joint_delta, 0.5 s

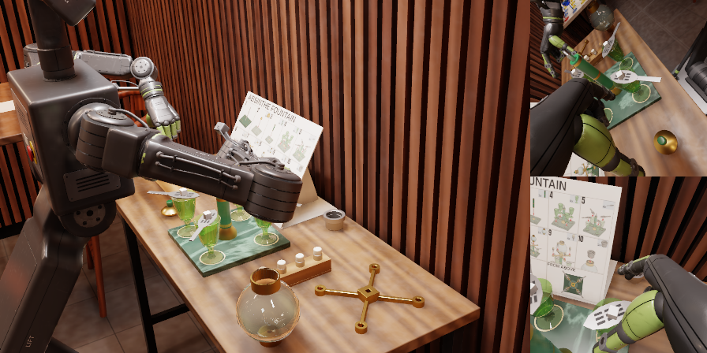R joints 69 47 -95 126 19 -56 113, 440 -44 178, 9 53 -84, 100 -6 7, 96, tips 15 -12 123, 23 105 125, 7 106 125, -10 40 66, -21 39 59. L joints 90 89 -100 124 118 -62 -65, 298 277 214, 0 0 -100, 0 100 0, 72, tips 15 12 123, 15 -106 124, 6 -43 74, -10 -40 66, -22 -39 59. Torso joints 441. Base. Camera -186 -1270 858, 42 80 -43, 87 -49 -7

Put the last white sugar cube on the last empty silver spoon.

R636490411421691605246464t500521501i500475501m500475500r500500500l501500499 L499500499500499502499500t500500501i500500500m500500499r500500500l500500500 T501 B500500500
